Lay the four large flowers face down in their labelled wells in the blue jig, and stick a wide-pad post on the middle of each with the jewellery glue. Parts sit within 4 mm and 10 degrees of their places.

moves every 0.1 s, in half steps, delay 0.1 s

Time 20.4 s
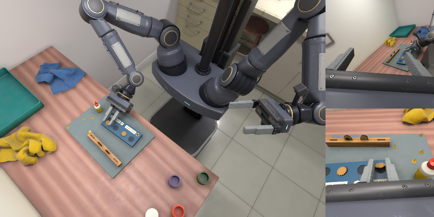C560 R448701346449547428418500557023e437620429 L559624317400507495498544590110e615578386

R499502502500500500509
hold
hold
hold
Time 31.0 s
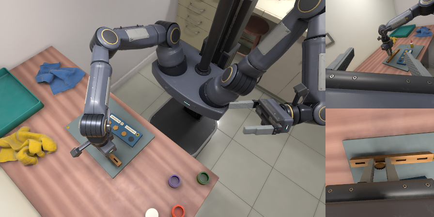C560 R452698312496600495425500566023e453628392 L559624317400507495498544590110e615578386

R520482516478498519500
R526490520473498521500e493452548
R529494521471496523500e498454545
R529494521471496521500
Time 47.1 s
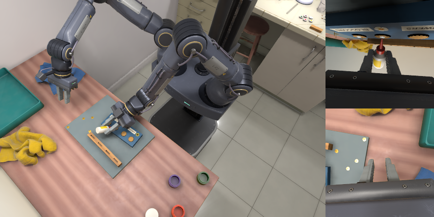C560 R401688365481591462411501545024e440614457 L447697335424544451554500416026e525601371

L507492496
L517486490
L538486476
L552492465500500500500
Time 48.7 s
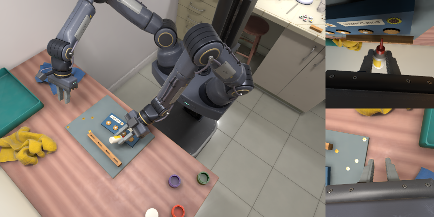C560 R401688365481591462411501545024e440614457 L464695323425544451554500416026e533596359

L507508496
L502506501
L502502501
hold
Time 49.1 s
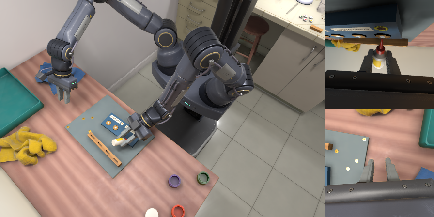C560 R401688365481591462411501545024e440614457 L465697322424544451554500416026e533597357

L504492499
L504486501
L504480499504498501500
L507476496509494507500
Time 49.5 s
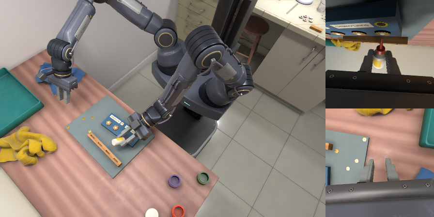C560 R401688365481591462411501545024e440614457 L465696322425544451554501416026e534596357

L520472487530484519500
L535468479551472533500
R504496499 L543468473565462541500
L546472471572458546500e571486439
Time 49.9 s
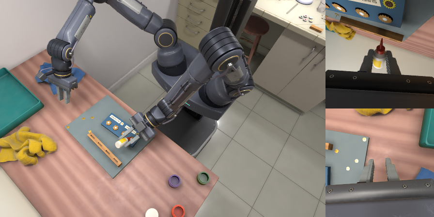C560 R401688365481591462411501545024e440614457 L470689319424544451564533430026e543592350

L548474470572458547500e572492444
L548476470572458547500
L549478468576456549500
R502496499 L549478468576456549500
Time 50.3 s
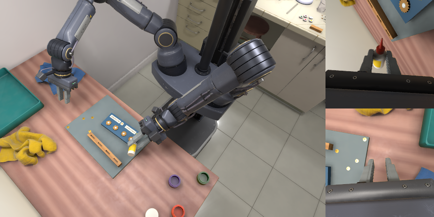C560 R401688365481591462411501545024e440614457 L480684312425544451557580484026e560590338

R502492484498504501500 L548482470574458548500
R504488464495510505500 L548484470574458548500
R507496438492516506500 L548486470574456548500
R508510421490520507500 L548488470574456548500
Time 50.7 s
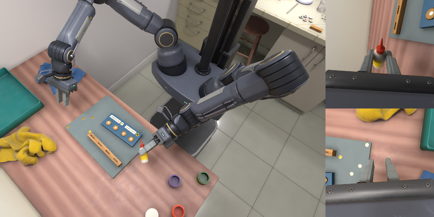C560 R401686359478589461413500550024e440613455 L490680305425544452520586547026e578590330

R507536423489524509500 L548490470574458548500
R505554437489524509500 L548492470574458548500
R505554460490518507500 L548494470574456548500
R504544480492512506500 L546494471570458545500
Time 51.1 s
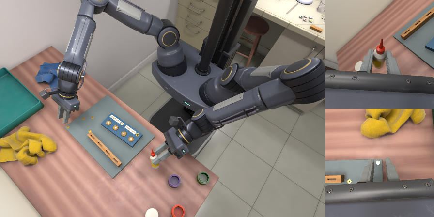C560 R402696343466584459423500564024e439615440 L501679299424544452472545585026e594592327

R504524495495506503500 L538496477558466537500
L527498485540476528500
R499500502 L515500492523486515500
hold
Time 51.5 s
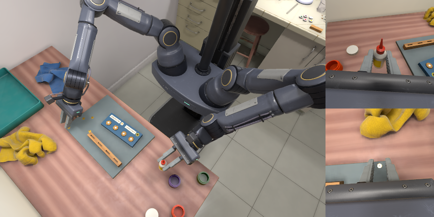C560 R403700342463583458425500567024e438616435 L508678294424544452446501584026e606595326

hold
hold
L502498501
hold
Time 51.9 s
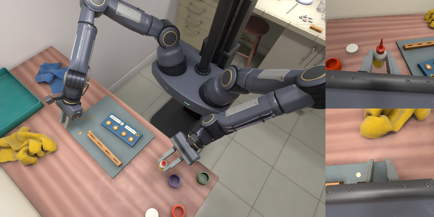C560 R403700342463583458425500567024e438616435 L508678294425544452446500584026e606596326

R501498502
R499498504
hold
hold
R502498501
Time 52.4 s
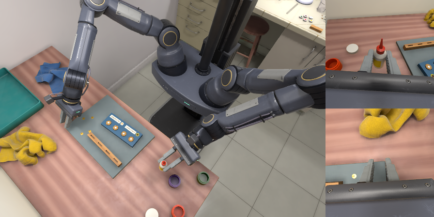C560 R402700342463583458425500567024e438616436 L508678294425544452446500584026e606595326

hold
R502494501
R502486501
R511478497
R530472490500498500500
R551482481502494501500
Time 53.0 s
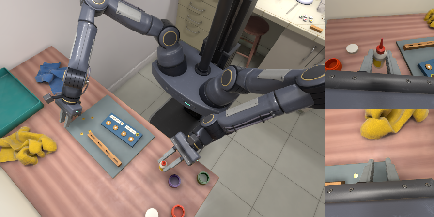C560 R403699342463583458425500567024e439615436 L508678294425544452446500584026e606595326

R568500472502492501500e505498476
R566516471501492498500
R550524479501494498500
R527520491
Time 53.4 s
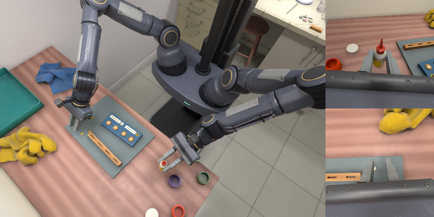C560 R416697336465583457422500562024e440614432 L508678294425544452446500584026e606595326

R511508497
R504502501
hold
hold
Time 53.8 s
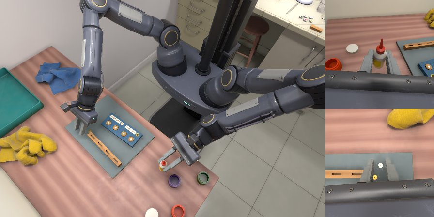C560 R420700334466583456421500562024e441614429 L508678294425544452446500584026e606595326

R499506502500500500497
R499514502
R499520502500498500500
R501522502
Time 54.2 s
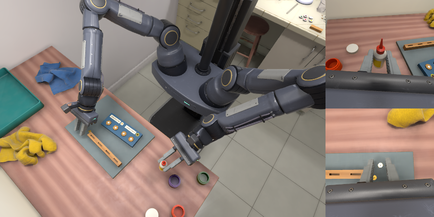C560 R419703334466583457421500562021e440615429 L508678294425544452446500584026e606595326

R501516502500500500497
R502510501
R500504500500500500497
hold
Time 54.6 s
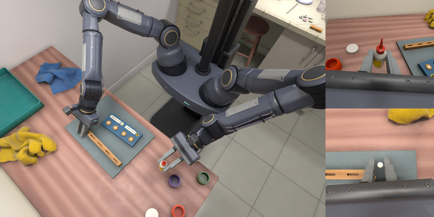C560 R419706334466584456421500561015e439617428 L508678294425544452446500584026e606595326

R501498502500500500497
hold
R501498502500500500497
hold
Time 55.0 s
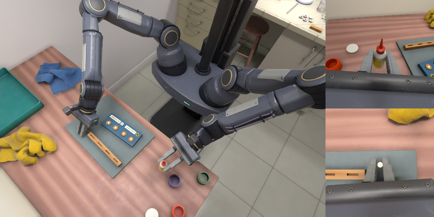C560 R419706334466584457421500561008e439617428 L508678294425544452446500584026e606595326

R499500502500500500497
hold
hold
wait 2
R501490502
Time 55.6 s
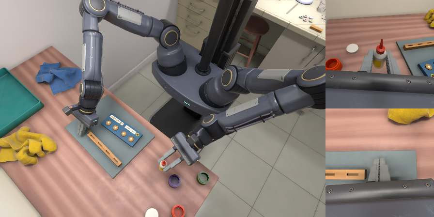C560 R419706335467584457421500561001e439617428 L508678294425544452446500584026e606595326

R505480504
R519466507
R537458515500496500500
R563462528500494500500
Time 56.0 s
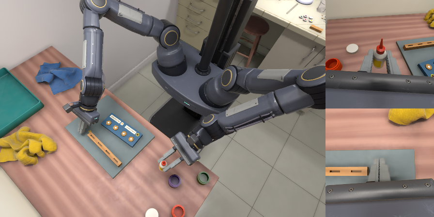C560 R421702335467584457421500561001e440615429 L508678294425544452446500584026e606595326

R581474538500494500500
R588486540501494498500
R587498539502494499500
R570506530e511486505
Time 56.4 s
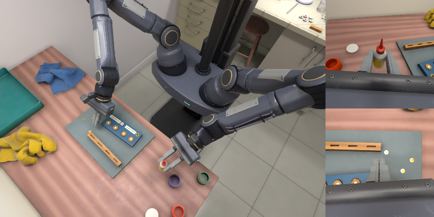C560 R439697343469584455418500557001e446605434 L508678294425544452446500584026e606595326

R548508522501496498500
R525506513
R507500504500500500500
hold
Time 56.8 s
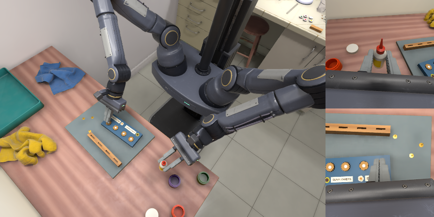C560 R448698347470584455417500555001e448603435 L508678294425544452446500584026e606596326

hold
R501504502
R501510502
R500514500
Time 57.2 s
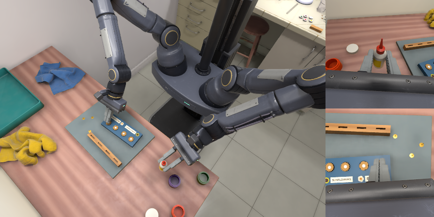C560 R448699347470584455417500555001e448603435 L508678294425544452446500584026e606596326

R500514500
R500512500
R501508502
R501504502
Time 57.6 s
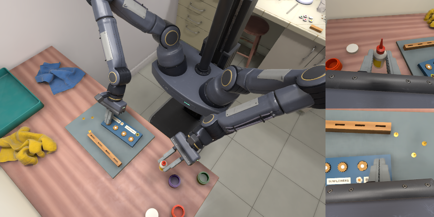C560 R448702347470584455417500556001e447605433 L508678294425544452446500584026e606596326

hold
hold
R501500502500500500523
hold
hold
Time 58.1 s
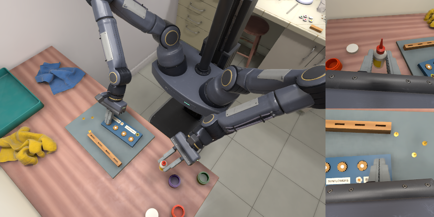C560 R448702347470584455417500555001e446605433 L508678294425544452446500584026e606596326

hold
hold
hold
hold
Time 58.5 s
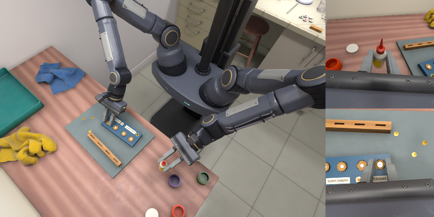C560 R448702347470584455417500555023e446605433 L508678294425544452446500584026e606596326

hold
R500490500
R498480501
R479470507500502500500
R457466511501506498500
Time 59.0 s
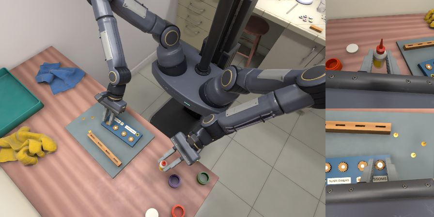C560 R448700347470584455417500555023e447604434 L508678294425544452446500584026e606595326

R431474516501508498500
R413486519502510501500
R406504523502512501500
R411516520500512500500e477526516
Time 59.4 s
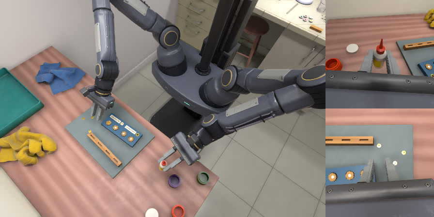C560 R433695350468585458420500560023e448602440 L508678294425544452446500584026e606596326

R431522516500510500500
R455524512500506500500
R479514507
hold
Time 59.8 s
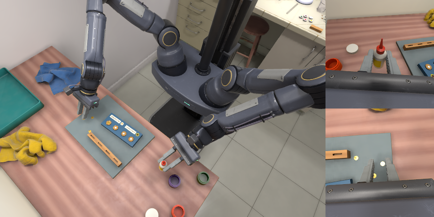C560 R418700353466585460425500566023e444607442 L508678294425544452446500584026e606596326

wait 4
R502498501
hold
hold
R502506501500502500497
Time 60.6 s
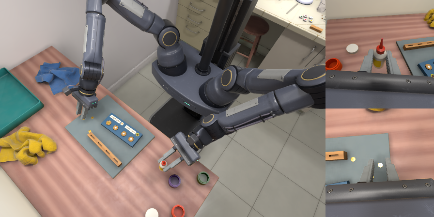C560 R417700353466585460425500566023e443607442 L508678294425544452446500584026e606595326

R502514501
R502520501
R502522501
R501518502
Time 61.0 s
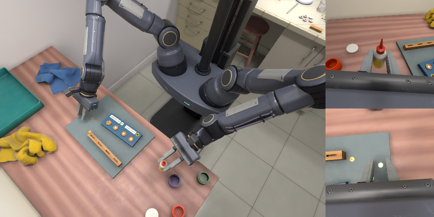C560 R417702353465585461425500566023e443609441 L508678294425544452446500584026e606595326

R501512502500500500497
hold
R500500500500500500497
hold
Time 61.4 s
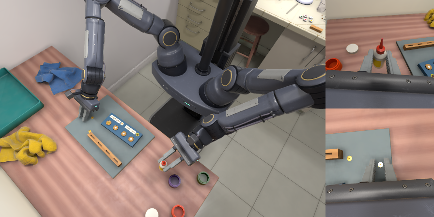C560 R417706353465585461425500566017e442610440 L508678294425544452446500584026e606595326

R501498502500500500497
R501498502
R501498502499500502497
hold
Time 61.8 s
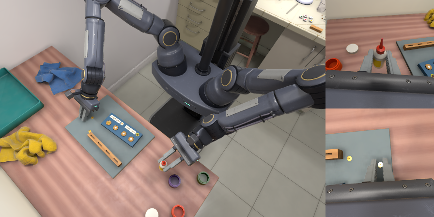C560 R417706353465585461425500566011e442610440 L508678294425544452446500584026e606595326

R502498501500500500497
hold
hold
hold
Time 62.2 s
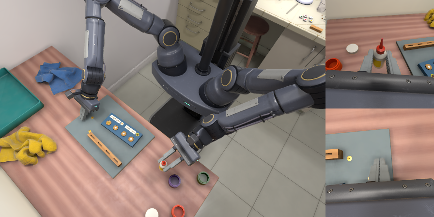C560 R417706353465585461425500566000e442610440 L508678294425544452446500584026e606595326

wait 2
R499492502
R504482501
R518468495500496500500
R539462488500494500500
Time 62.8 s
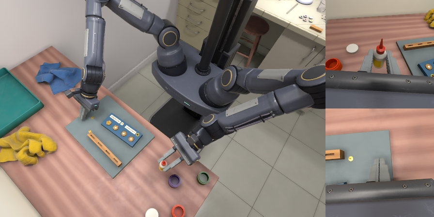C560 R418704353465585461425500566000e442609440 L508678294425544452446500584026e606595326

R563464483500492500500
R582474475501488498500
R589484471501488498500
R591492472502488501500e507496469
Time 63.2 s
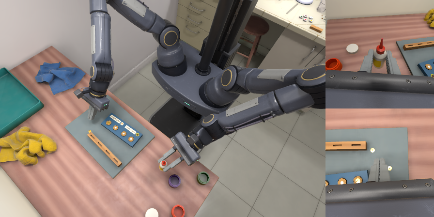C560 R433697348469585458420500560000e446604439 L508678294425544452446500584026e606595326

R591498472502488501500
R589502473501488498500
R573506479501490498500
R549508487501492498500
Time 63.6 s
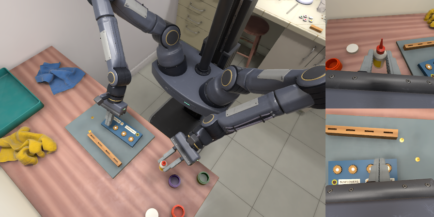C560 R450697343472586457416500554000e448603431 L508678294425544452446500584026e606595326

R525504493
hold
R501498502
hold
hold
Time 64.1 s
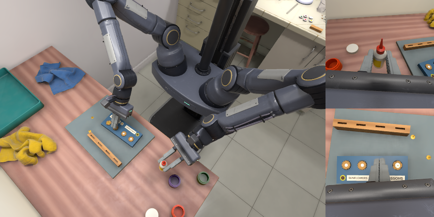C560 R457698341474586456414500551000e449604428 L508678294425544452446500584026e606595326

hold
R499500502
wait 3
R501504502499500502500
R501508502
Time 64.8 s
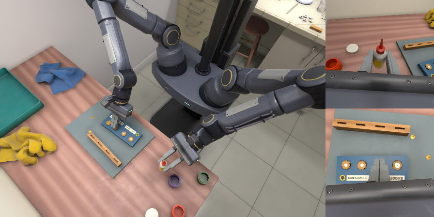C560 R456698341474586456414500551000e449604428 L508678294425544452446500584026e606595326

R501512502
R499514504
R499512502
R501508502
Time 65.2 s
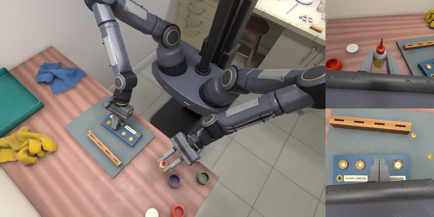C560 R456701341474586456414500551000e448605426 L508678294425544452446500584026e606595326

R501504502
hold
hold
R500500500500500500524
